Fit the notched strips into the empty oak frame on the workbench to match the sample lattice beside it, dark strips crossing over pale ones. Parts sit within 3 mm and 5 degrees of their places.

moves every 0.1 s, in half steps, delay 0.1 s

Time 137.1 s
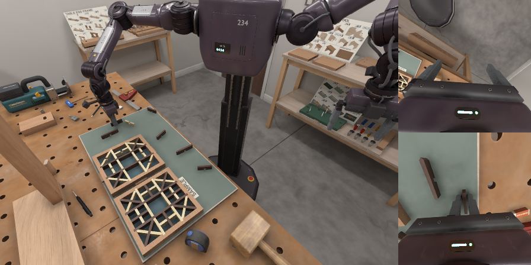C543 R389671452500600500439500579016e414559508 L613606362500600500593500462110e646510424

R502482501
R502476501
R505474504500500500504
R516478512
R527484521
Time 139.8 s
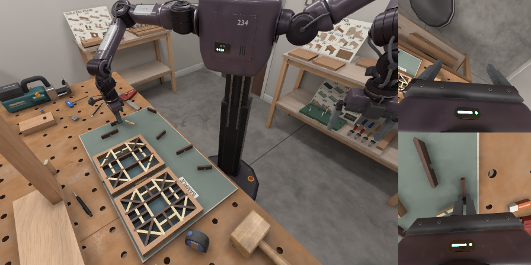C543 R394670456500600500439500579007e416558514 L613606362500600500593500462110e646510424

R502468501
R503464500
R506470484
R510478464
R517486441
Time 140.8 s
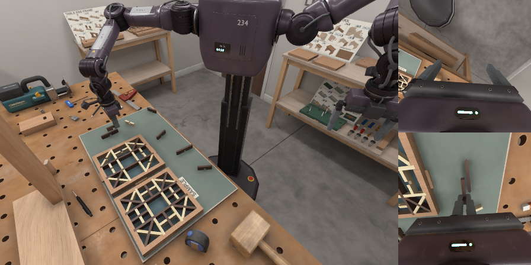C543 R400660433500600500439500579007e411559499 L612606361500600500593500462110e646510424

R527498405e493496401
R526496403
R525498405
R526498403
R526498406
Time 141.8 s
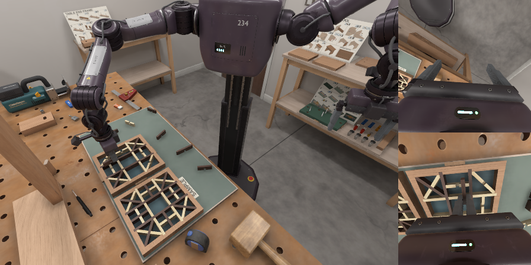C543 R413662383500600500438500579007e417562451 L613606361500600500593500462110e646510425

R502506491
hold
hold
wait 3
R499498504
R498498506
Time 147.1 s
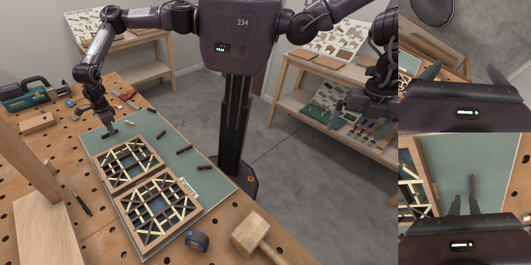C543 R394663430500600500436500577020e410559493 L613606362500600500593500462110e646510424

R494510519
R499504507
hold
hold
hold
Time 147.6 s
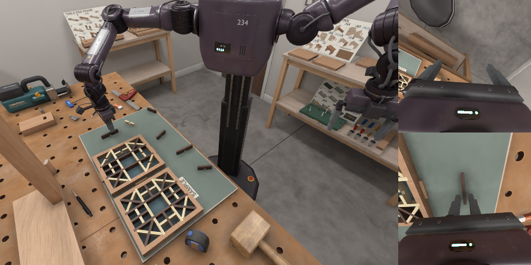C543 R392666435500600500435500576020e411559497 L613606362500600500593500462110e646510424

hold
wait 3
R503508500
R504516501
R503516503
R502512501
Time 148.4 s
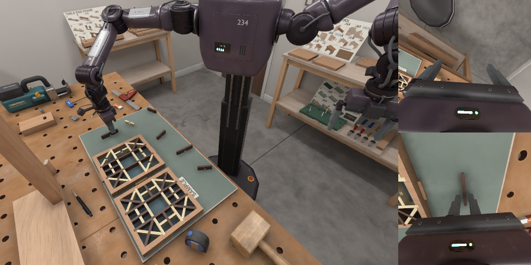C543 R392668435500600500435500576020e411560496 L613606362500600500593500462110e646510424

R502506501
hold
hold
R502498501500500500480
hold
hold
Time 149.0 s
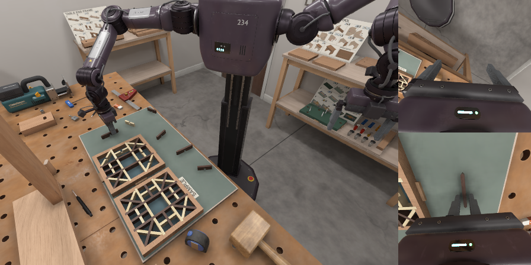C543 R392669435500600500435500576020e410560495 L613606362500600500593500462110e646510424

hold
hold
hold
hold
R502488501
R502476501
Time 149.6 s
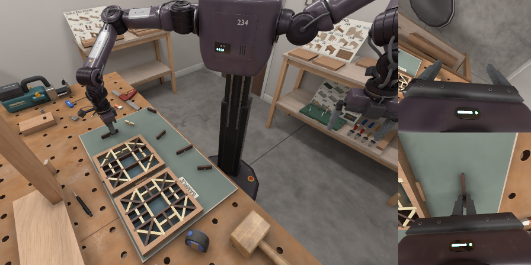C543 R392669435500600500435500576007e410560495 L613606362500600500593500462110e646510424

R502468501
R503464500500502500500
R505470488500512500500
R509478471500522500500
R514486454500528500500
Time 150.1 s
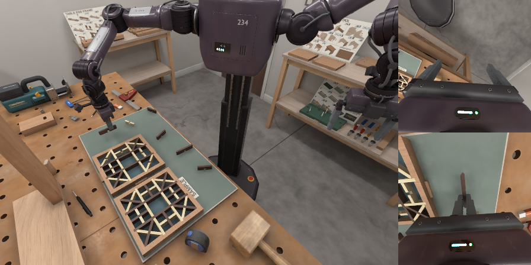C543 R393661433500600500440500580007e411559497 L613606362500600500593500462110e646510424

R516490437500532500500
R519494429502534501500e494498428
R522496423502534501500e497500421
R523498419500534500500e503506420
R523498422500534500500e507508422
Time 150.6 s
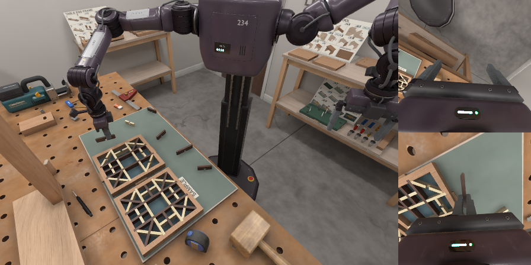C543 R397660414500600501468499595007e409559482 L613606361500600500593500462110e646510424

R520498425499534502500e510506421
R519498429497534500500
R517504441498534499500
R514510454500532500500
R509512468499526502500
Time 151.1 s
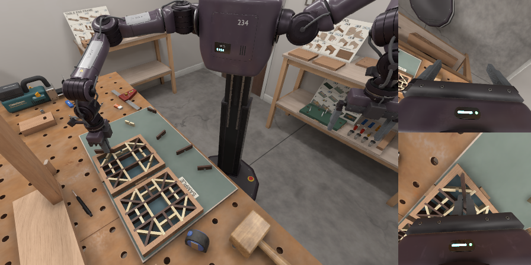C543 R403660394501600500500500600007e412561463 L613606361500600500593500462110e646510425

R507512482499518502500
R504506493
R501500498500502500500
hold
hold
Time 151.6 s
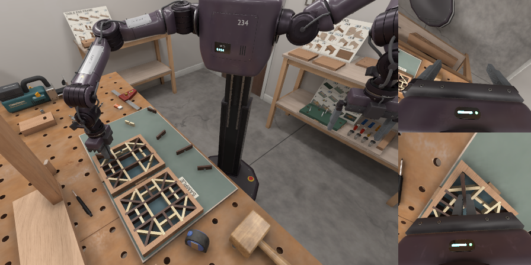C543 R404663390500600500512500599007e414563457 L613606362500600500593500462110e646510425

hold
hold
R499498504
hold
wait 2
R500500503497500500500
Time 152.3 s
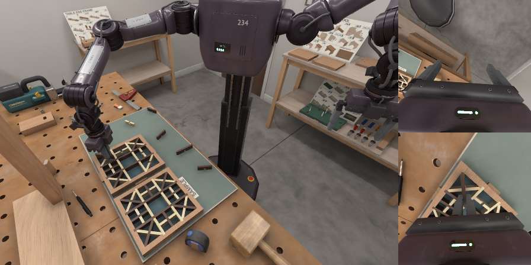C543 R403663390500600500512500599007e414563457 L613606362500600500593500462110e646510425

R500502503494500500500
R500504503
R502504501
R502506501
R502506501
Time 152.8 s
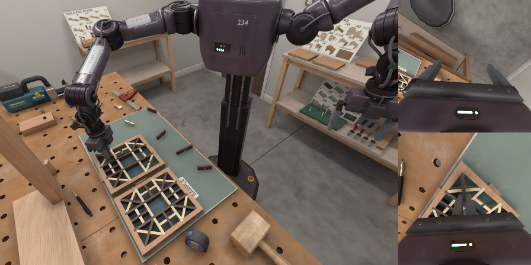C543 R403664390500600498512502599007e414564459 L613606362500600500593500462110e646510425

R500504503
hold
hold
hold
R502504501
R502510501
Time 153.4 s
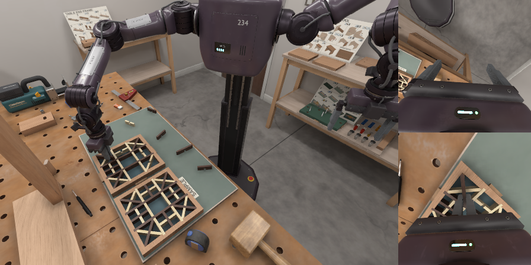C543 R403665390500600498511502599007e414564459 L613606361500600500593500462110e646510425

R502514501
R500514503
R502512504
R500508503
hold
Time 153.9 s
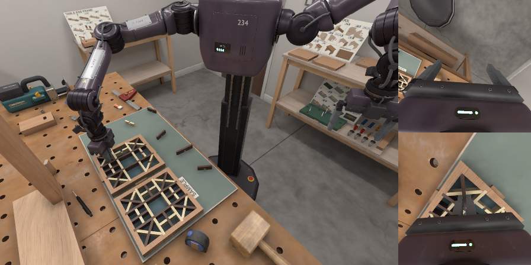C543 R404668390500600498511502599007e415566458 L613606361500600500593500462110e646510425

hold
hold
R500502503500500500510
R500502503500500500505
hold
hold
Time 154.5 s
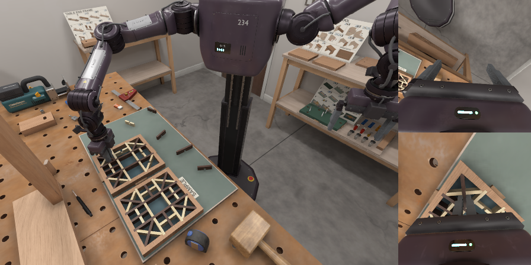C543 R404668390500600498511502599011e415566458 L613606361500600500593500462110e646510424

hold
hold
R502496501
R502486501
R502474504
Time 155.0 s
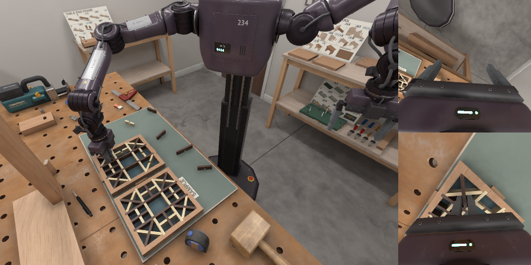C543 R404669391500600498511502599012e415566458 L613606362500600500593500462110e646510425

R506472521500504500500
R514476539500508500508
R523484562500510500500
R529488579500512500500
R533494593500512500500
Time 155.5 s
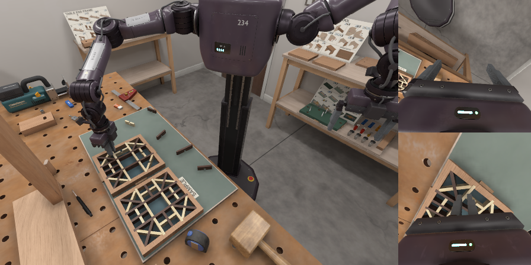C543 R406663398499600498516502599012e411563467 L613606361500600500593500462110e646510425

R536498598501512498500
R538500599501512498500
R538500599501510498500
R538500599501510498500
R536500598501512498500
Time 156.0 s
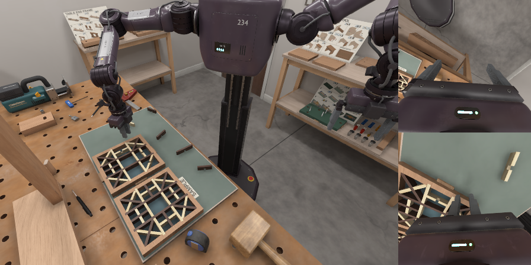C543 R416662424499600498527502596020e410561492 L613606362500600500593500462110e646510424

R538500599501512498500
R540498601500512500500
R538498599500512500500e534484586 Le497500495
R536500598501512498500e541486584
R536500595501512498500e548480579
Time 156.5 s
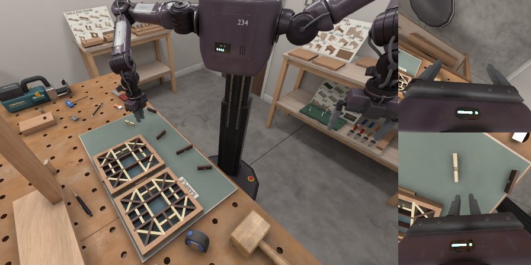C543 R426662452499600499538501592020e417556517 L613606362500600500593500462110e646510424

R535502594501510498500e553476576
R529506579500510500500
R524510561500512500500
R517512544503510500500
R510512528501506498500
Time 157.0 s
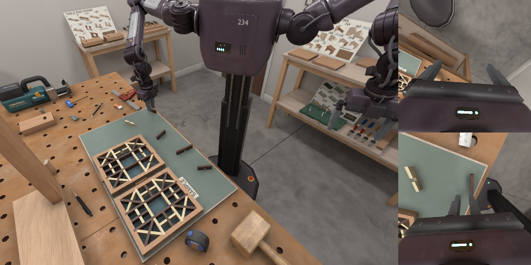C543 R435664475500600500549500587020e431550536 L613606362500600500593500462110e646510424

R504508514
R500502506
hold
hold
hold
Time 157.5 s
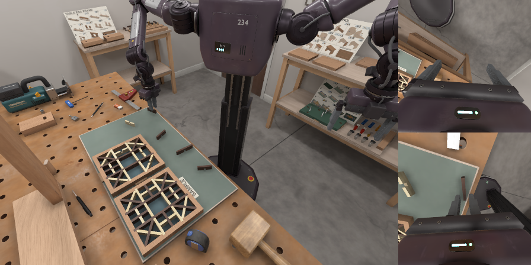C543 R436665478501600500551500586020e432549536 L613606362500600500593500462110e646510424

hold
R502500501
R503500500
hold
R502500501
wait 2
R500510503
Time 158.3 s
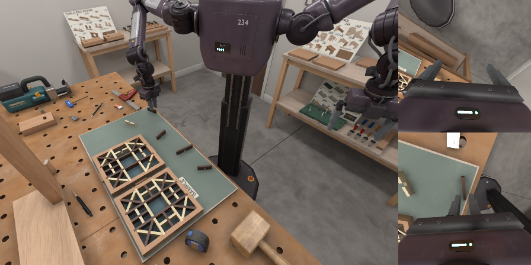C543 R436665477501600500551500586020e432549536 L613606362500600500593500462110e646510424

R500520503
R502520501
R500516500
R499510502
hold
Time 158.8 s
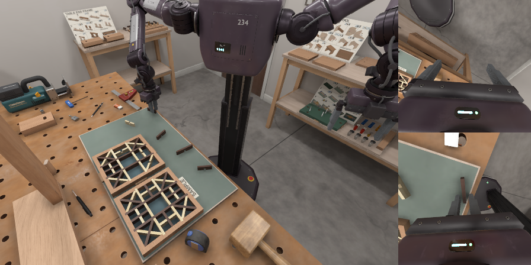C543 R436670477501600500551500586020e429550533 L613606362500600500593500462110e646510424

hold
R503498503500500503480
hold
R502500501500500500500
hold
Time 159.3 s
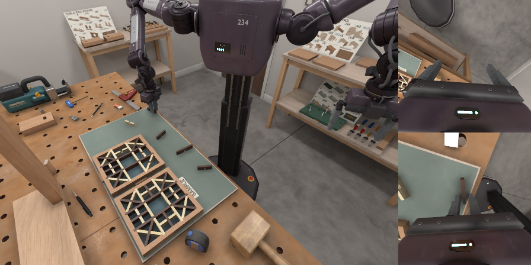C543 R436670478499600500551500586020e429550533 L613606362500600500593500462110e646510424

hold
hold
R502496501
R502488501
R502478501
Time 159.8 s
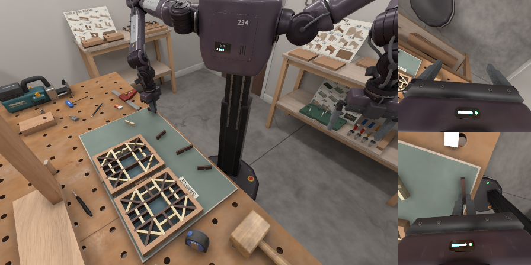C543 R436670477500600500551500586007e429550533 L613606362500600500593500462110e646510424

R499468502e520496520
R500464500
R496470483500504500500
R492478464500508500500
R484486439500510500500
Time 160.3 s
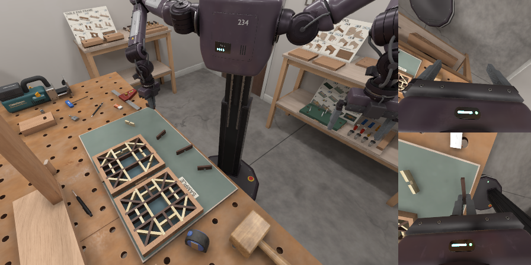C543 R436662475500600500552500585007e432549537 L613606362500600500593500462110e646510424

R479492421500512500500
R475496410501512498500
R473498403500510500500
R476500400500510500500
R476498400500512500500
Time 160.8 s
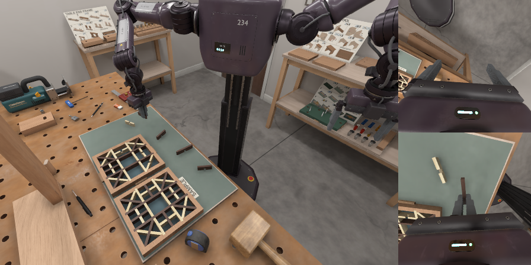C543 R429660451500600500561500579007e418556518 L612606361500600500593500462110e646510424

R475498398499512502500
R473498400499512502500
R475498401499512502500e483506401
R475498401499512502500e491504404
R473498403499510502500e498506405
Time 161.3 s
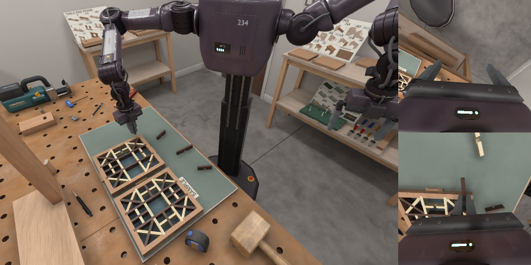C543 R422660422500600500570500572007e410561491 L613606362500600500593500462110e646510424

R478502409500510500500
R480504422500512500500
R484508439500512500500
R490510460497508500500
R494510476497506500500
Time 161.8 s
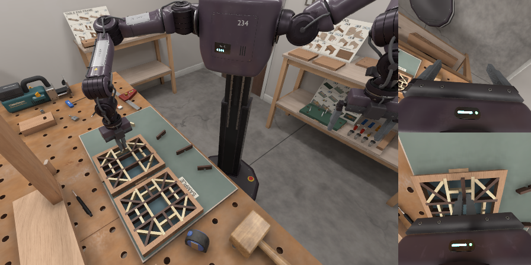C543 R416662400500600501577499564007e411563469 L613606361500600500593500462110e646510425

R497506492
hold
R500500503
hold
hold
R499502502502500501500
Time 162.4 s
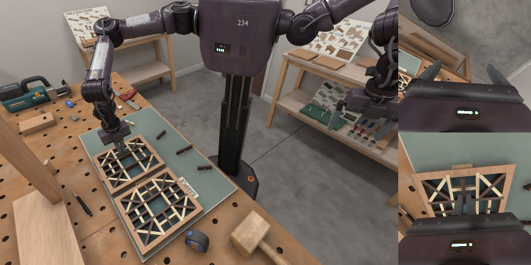C543 R416663398500600500578500562007e412564466 L613606362500600500593500462110e646510425

R499504502
R500504503502500501500
R500504503
R500506503
R500508503
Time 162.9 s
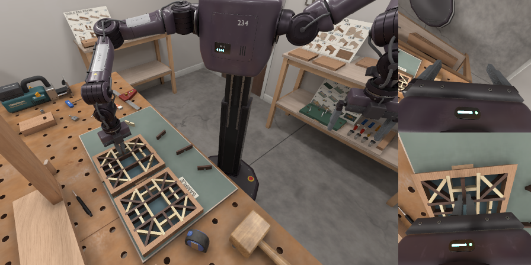C543 R416665398499600501578500562007e412564465 L613606361500600500593500462110e646510425

hold
hold
R502498501
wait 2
R500504503
R500510503
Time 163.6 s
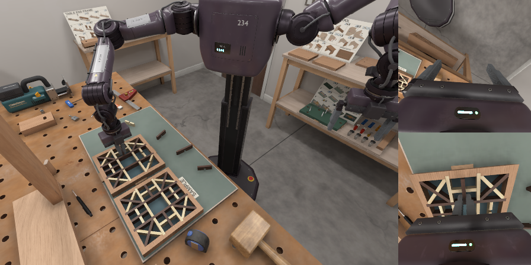C543 R416666398499600501578500562007e412565464 L613606361500600500593500462110e646510425

R502512501
R502512501
R500512503
R500508503
R502504501
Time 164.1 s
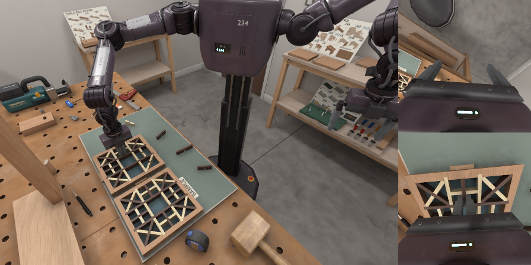C543 R416669398499600501578500562007e413566463 L613606361500600500593500462110e646510425

hold
hold
hold
R502502501500500500510
R502502501500500500507
hold
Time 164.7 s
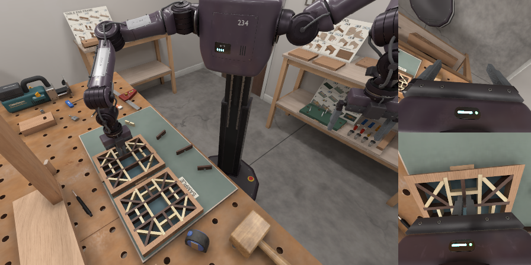C543 R416669398499600501578500562007e413566463 L613606362500600500593500462110e646510425

hold
R500490503
R500474503
R499466513500498500500
R498472530500492500500
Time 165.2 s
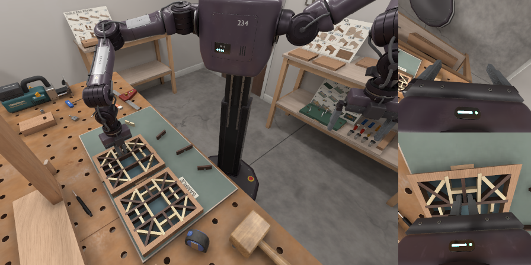C543 R416666398499600501578500562014e413566464 L613606361500600500593500462110e646510425

R494480550498486499506
R491486569498484499500
R490492584500482500500
R489498594500482500500
R490500600500482500500
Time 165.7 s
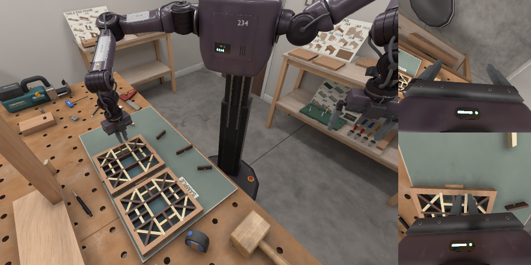C543 R413662418499600500567500574020e410562485 L613606362500600500593500462110e646510425

R487498600500482500500
R488498596501484498500
R489500594501484498500
R491504583500482500500
R492508570500482500500
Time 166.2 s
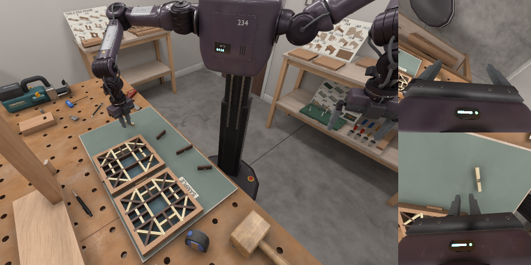C543 R410662441500600500556500583020e413559504 L613606362500600500593500462110e646510425

R495510551500484500500
R497512534500488500500
R499510520
R501504508500498500500
hold
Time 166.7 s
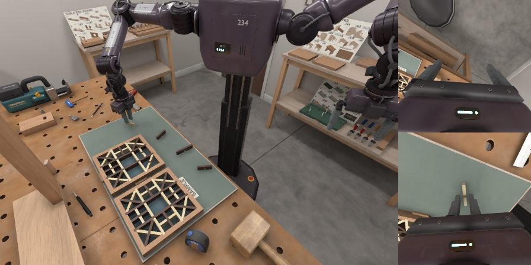C543 R409665452500600500546500589020e416557514 L613606362500600500593500462110e646510424

R502498501
hold
R502504501
R502514501
R502520501
R502520501
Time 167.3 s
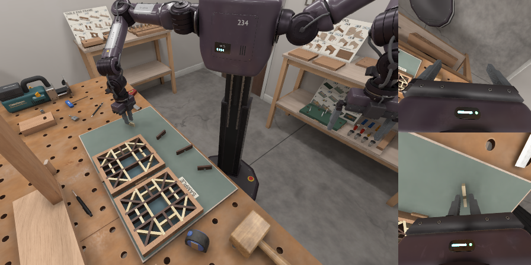C543 R409667452500600500546500589020e416557514 L613606362500600500593500462110e646510424

R502514501
R502506501
R502500501
hold
R502498501500500500480
hold
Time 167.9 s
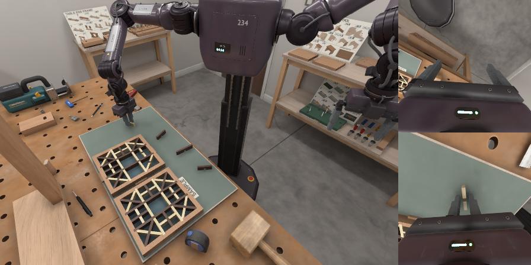C543 R409670452500600500546500589020e415558512 L613606362500600500593500462110e646510424

hold
hold
hold
hold
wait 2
R500494503
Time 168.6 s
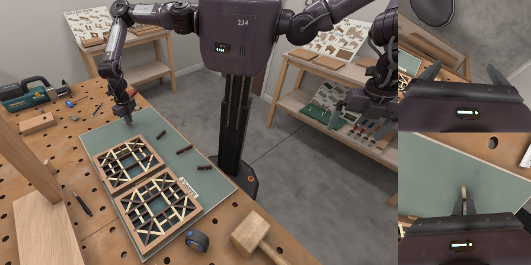C543 R409670452500600500546500589007e415558512 L613606362500600500593500462110e646510424

R500482503
R502472501
R503466503
R505466491500494500500
R510474474500482500500
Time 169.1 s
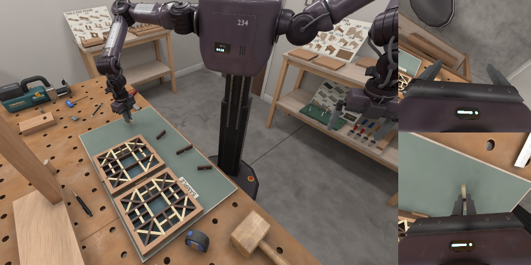C543 R409665452500600500546500589007e416557515 L613606362500600500593500462110e646510424

R517482453500472500500
R524488433501468498500
R528492416500466500500
R532498406500464500500e475512410
R533498404500462500500e480506401
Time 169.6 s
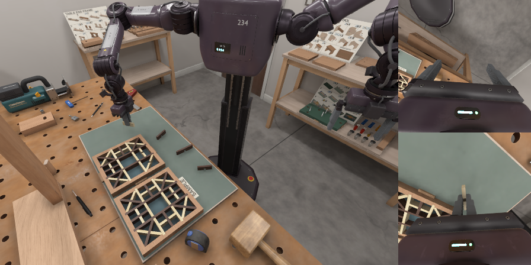C543 R414660437500600500522500597007e412559503 L613606362500600500593500462110e646510424

R533498401499464502500e489506397
R533498404499464502500e497510397
R535498405500464500500e504506398
R534498403498464499500
R533498401498464499500
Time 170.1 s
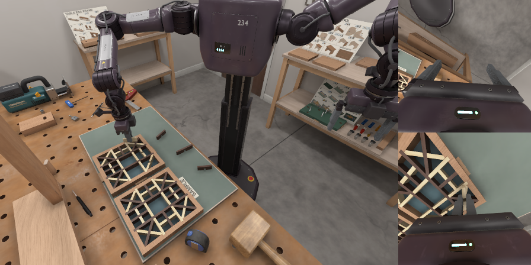C543 R423660409500600501487499599007e410561475 L613606361500600500593500462110e646510425

R533498404500464500500
R532498406499464502500
R527502417499464502500
R522506435498464499500
R517510453497470500500
